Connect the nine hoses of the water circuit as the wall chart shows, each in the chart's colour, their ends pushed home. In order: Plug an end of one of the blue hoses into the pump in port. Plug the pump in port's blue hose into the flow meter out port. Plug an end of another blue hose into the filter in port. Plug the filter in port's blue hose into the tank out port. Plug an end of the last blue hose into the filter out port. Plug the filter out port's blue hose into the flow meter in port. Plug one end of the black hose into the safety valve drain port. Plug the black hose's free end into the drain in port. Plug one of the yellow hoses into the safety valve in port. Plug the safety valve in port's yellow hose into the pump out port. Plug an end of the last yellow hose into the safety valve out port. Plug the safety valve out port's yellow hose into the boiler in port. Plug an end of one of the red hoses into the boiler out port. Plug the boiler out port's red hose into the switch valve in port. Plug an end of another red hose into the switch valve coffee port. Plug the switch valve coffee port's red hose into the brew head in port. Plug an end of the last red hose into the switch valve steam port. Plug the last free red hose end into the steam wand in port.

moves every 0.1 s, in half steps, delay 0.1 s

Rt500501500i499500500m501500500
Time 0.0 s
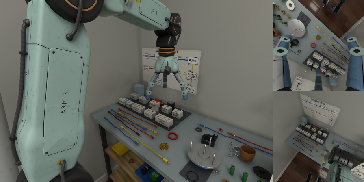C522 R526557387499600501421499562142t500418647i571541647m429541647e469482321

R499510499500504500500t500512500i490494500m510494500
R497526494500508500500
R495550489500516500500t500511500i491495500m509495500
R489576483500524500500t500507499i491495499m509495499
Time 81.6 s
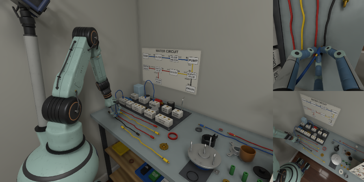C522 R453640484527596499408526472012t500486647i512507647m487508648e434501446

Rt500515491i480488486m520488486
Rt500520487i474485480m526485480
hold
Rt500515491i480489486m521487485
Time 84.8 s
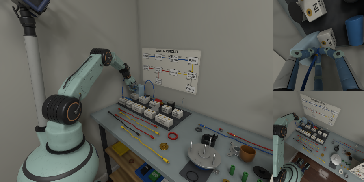C522 R488621564531589534406523526008t500488646i509505646m488506646e445530465

hold
hold
hold
R502508491t500511494i489494493m513489491
R500514483t499509496i491495495m511490493
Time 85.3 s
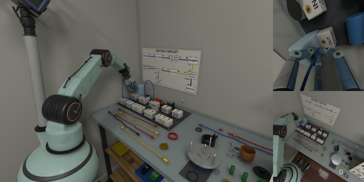C522 R487622564532588535406523526008t500488646i509505646m488506646e444531466

R500516483500498500500t500508496i493497496m509492494
R500512490t500507497i494498497m508493495
R500510497i495498498m507494496
R500508503t500506497i496498498
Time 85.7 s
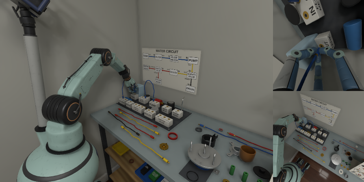C522 R487625561531588535406523525009t500487646i509505646m488506646e445529465

R499508504i497498498m506494496
R499506504i497499498
R501504506
R504506505
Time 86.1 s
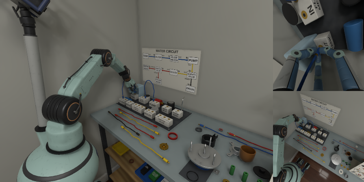C522 R487626562531588535406523525010t500486646i510505646m488506646e445531466

Ri497499499
R502502504
Rm505495497
hold
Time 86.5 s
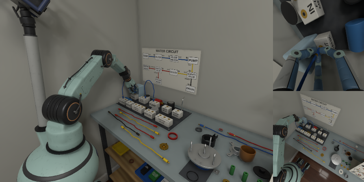C522 R488627563531588535406523525010t500486646i510505646m488506646e445532466

hold
Rt499510495i492496495m510491494
R500502500t499515492i484491490m516487489
R500506500t499516491i483490489m517486488
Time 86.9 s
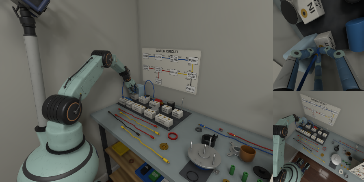C522 R488627563531588535406523525010t500487646i510505646m488506646e445532467

R500512500t499516491
R500514500t499516491i485492490
R500516500t499518490i484491490m519487487
R500516500t499520488i482490487m522486484
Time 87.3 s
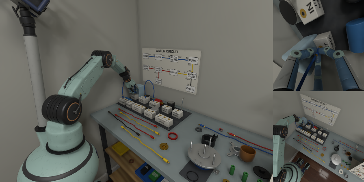C522 R488628563531588535406524525008t500487646i508504645m488505645e445533467

R500516500t499522486i480489485m525485481
Rt499523486i479488484m526484481
Rt499523486m525484481
Rt499522487
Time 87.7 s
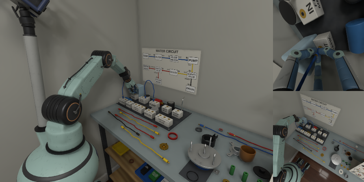C522 R488628563532588536406524525007t500487645i508504645m488505645e445533467

R502518501
R502520501t499522486
R502522501
hold
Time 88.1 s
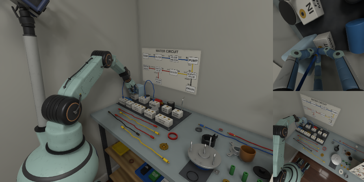C522 R488628563532588536406524525007t500487645i507504644m488505645e445533467

R502522501t500521487i477487481m527487480
hold
hold
R502512501
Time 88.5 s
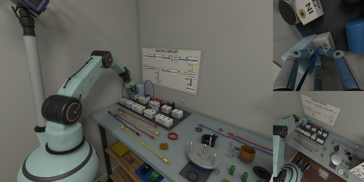C522 R488629563532588536406524525007t500487645i507504644m488505645e445533467

R500502500t500517491i482490487m521490487
R500502500t500506497i493496496m507496496
R500502500t500499500i501500500m499500500
Rt500497500i502501500m498501500
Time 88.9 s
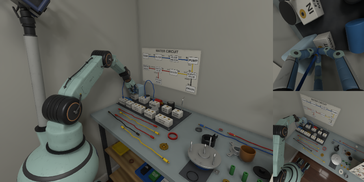C522 R488628563531588535406524525008t500486646i508504645m488505645e445532467

hold
hold
hold
R500494503
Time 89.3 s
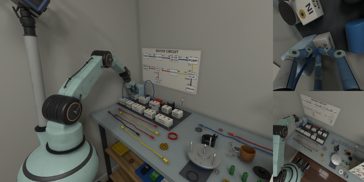C522 R488629563531588535406523525013t500483646i510505644m486507645e445533467

R500488503i503502500
R500482503
R499478502
R499484502i502501501m499500500
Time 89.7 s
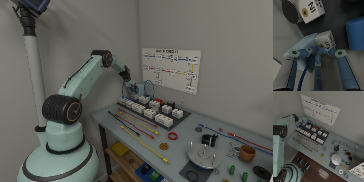C522 R488626563531588535406523525014t500483646i512506644m486507645e445532466

Rt500499501i502502502m499501501
Ri503502502m498502501
Rt500498501
Rm499502501
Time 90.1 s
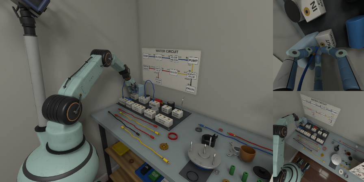C522 R488624564531588535406523525018t500483646i514508646m485508646e445531466

Rt500496500i504503500m496503501
hold
hold
Rm499501500
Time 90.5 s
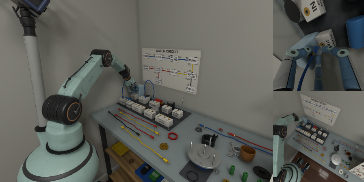C522 R488624563531588535406523525026t500479646i518510646m482510647e445531466

R500502500501502498500
R500504500504502495500
R503506500505502494500
R503510500506504492500
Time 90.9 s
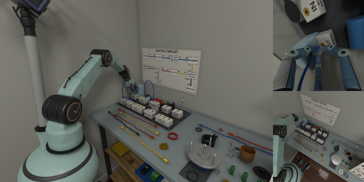C522 R488625563534587536407525526027t500478646i519511646m481511647e444531466

R502512501509504492500
R502510501508502493500
R500506500505502496500
Rt500498501
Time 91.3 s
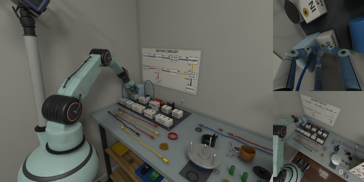C522 R488627563539583540409528530026t500480646i519511646m481511647e444530466

Rt500498501
Rt500498501
Rt500497501
R502502501
R503506500
R505510496
R506512495
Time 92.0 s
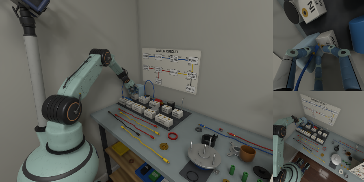C522 R488627563540583540409529531027t500479646i519511646m481511647e443530466

R505508496t500497502
hold
hold
Rt500503501i497498500m504498500
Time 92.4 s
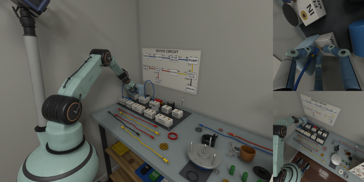C522 R489629563540583540409529531027t500479647i519511646m481511647e444530466

Rt500505500
R503504502t500506500i496498500m504497500
Rt500506499i496498500m505497500
R500500500t500506500i496498500m505497500
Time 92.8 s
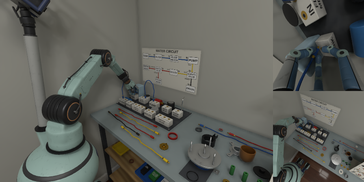C522 R489629563540583540409529531018t500484647i515509646m485509647e444531466

Rt500501500m502499500
Ri496498500m500500499
Ri496498500
Ri496497500
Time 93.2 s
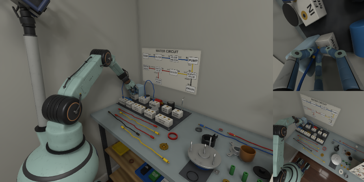C522 R489629563539583540409529531014t500485647i512507646m486508647e444531466

Ri496497500
Ri496497500
Ri496498500
Rt500502499i499499499
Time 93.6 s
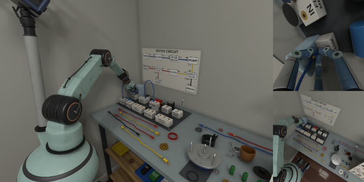C522 R489629563539583540409529531010t500486647i507504647m486509647e444531466

Rt500506497i496498496m506496497
Rt500508497i494497496m508495496
Rt500505498i496498498m506496497
hold
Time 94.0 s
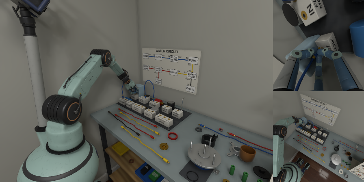C522 R489629563539583540409529531004t500488646i503502644m488509646e444531466

R502500501t500505498i497498499m506494497
Rt500506497i496497497m507493496
R502500501i495497497m508493496
Rm507493496
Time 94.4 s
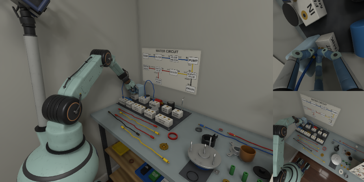C522 R490629563539583540409528531003t500488646i502502644m488508646e444531466

hold
hold
R500496500
R497494498
R491494498
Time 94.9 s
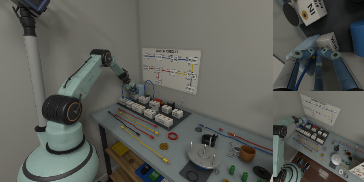C522 R489628563539583540409528531003t500488646i502501644m489508646e444531466

R486498502
R485500504
R488500503
hold
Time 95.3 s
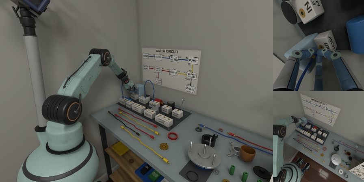C522 R487628563539583540409528531003t500488646i502501644m489508646e443530466

hold
hold
R500504500
R498508499
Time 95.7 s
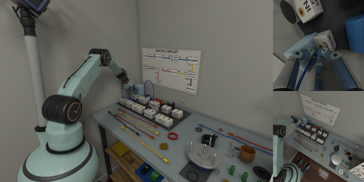C522 R486628563539583540409528531003t500488646i502501644m489508646e443530466

R498510499
R500508500t500507497i495497497m507496496
R500508500t500508496i493496496m509496495
R500506500t500503501i502501503m502500502
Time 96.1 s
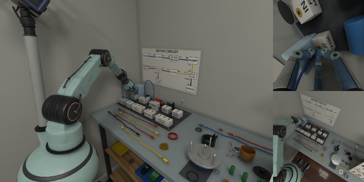C522 R486630563539583540409529531000t500490646i502501644m490505645e443531467

R500504500
Rt500504500m502499501
Rt500506500m505497500
Rt500498499i507503500m499500499
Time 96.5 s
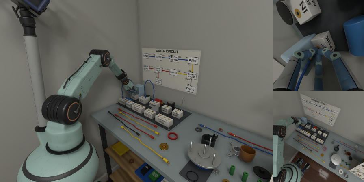C522 R486630563540583540409529531001t500491647i504503647m490506647e443531467

Rt500488499i514507500m491505499
hold
Ri510505500
hold
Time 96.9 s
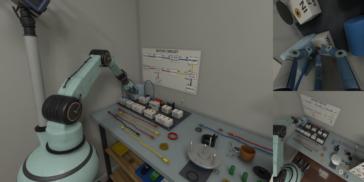C522 R486630563539583540409529531020t500481647i514508646m484509646e443531467

Ri505503501
hold
R504498501i505503502
R508494499i505503502
R510492500i505502502
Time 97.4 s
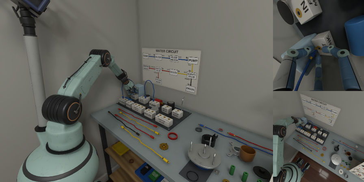C522 R487630563539583540409529531026t500479647i517510646m482511647e443531467

R509492502
R506496502i501500500
Ri498499499
hold
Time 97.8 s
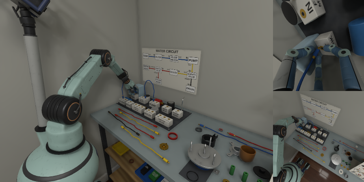C522 R488629563539583540409529531027t500479646i520511647m482511647e444531466

hold
R496500505500508500500
R496498509500514500500t500505500i496498500m504497500
R497500508500510500500
R502500504t500505500i496498500m504497500
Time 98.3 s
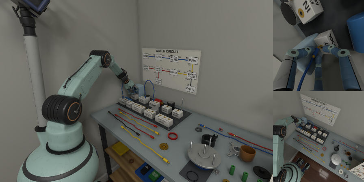C522 R488628564542583537411528536023t500481647i517510647m483510647e443532467

Rt500505500i496497500m505497500
R503500502t500505500i496497500m505498500
R503500502t500499500i496497500m501500500
R503502502t500499500i495497500
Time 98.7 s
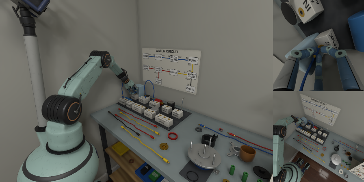C522 R488628565542583537411528537013t500486647i513507647m487509647e443533468

Ri495498500m499499499
Ri495498499
Ri495497500
Ri495497500
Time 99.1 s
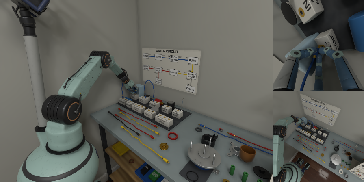C522 R488629565542583537411528537010t500486646i508505647m487509647e443533468

Rt500502499i498499498m503497498
Rt500507497i492495494m510493495
Rt500508497i492495494
Rt500502499i498499500m502498499
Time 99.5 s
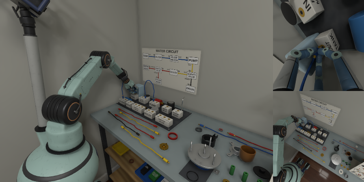C522 R488629565542583537411528537006t500487646i505503645m489509646e443533468

R500500500t500498500i502501502m496501501
Rt500495500i504502502m494502501
Rt500495500i505503501m494502500
Rt500501500i497498498m502496499
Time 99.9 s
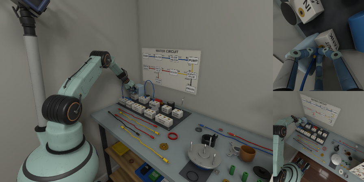C522 R488629565542583537411528537011t500485646i507504647m486510646e443533468

Rt500508498i493496494m510492496
Rt500512496i487493491m515489493
Rt500506497i492495496m507495496
R500500503t500507497i492495497m507494496
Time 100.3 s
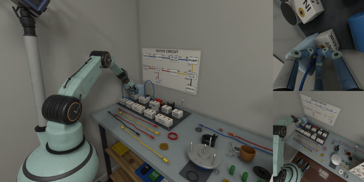C522 R488629565542583537411528537004t500487646i503502644m490508645e443533468

Rt500508496i491495496m507493495
Rt500509496i491494495m508492495
Rt500505498i497498498m502495498
Rt500504498i498498499m501496499
hold
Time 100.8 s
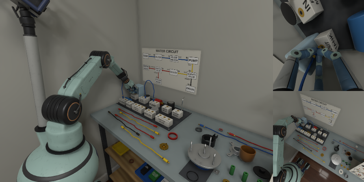C522 R488629565542583537411528537002t500487646i503501644m491507645e443533468

Rm501495499
hold
hold
R502500501t500502499i499499499m500497499
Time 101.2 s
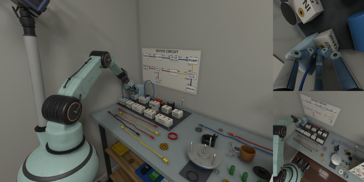C522 R488628565542583537411528537003t500487646i503502645m490508645e443533468

R500500500t500500501i499500500m500500499
Rt500498500i502501500m498501500
R500500500t500498501i503502502m501497502
Rm500497502
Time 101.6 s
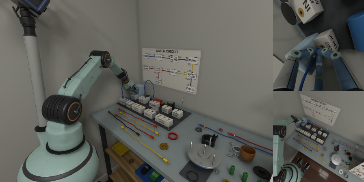C522 R488628565542583537411528537005t500486646i503502645m490509645e443533468

R502502501m497499501
R503502502t500506497i494497496m504496496
R505502504t500511494i487493491m510493492
Rt500514492i484491488m515490489
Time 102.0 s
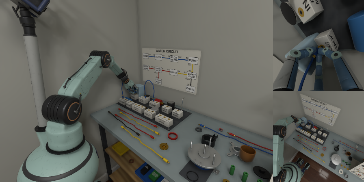C522 R488629565542583537411528537007t500485646i505503646m490508646e443533468

Rt500514493i483490488m516488489
R505498504i484491488
R505500504i485492489m512489491
Rt500506497i489495493m507491495
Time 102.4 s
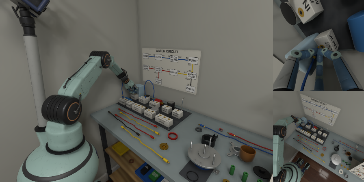C522 R488629565542583537411528537000t500490644i503501644m494508644e443533468

Rt500494503i504503503m497497503
hold
Rt500497501i501501501m496498501
Rt500503499i496499498m500496499
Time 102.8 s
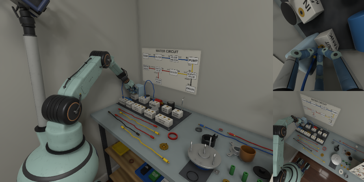C522 R488628565542583537411528537004t500486646i506502646m494509645e443533468

R500502500t500502499i497499498m500498499
R494500498t500500499i500500499m499500500
Rt500497500i502501500m497501500
Rt500495500i505503500m496503500
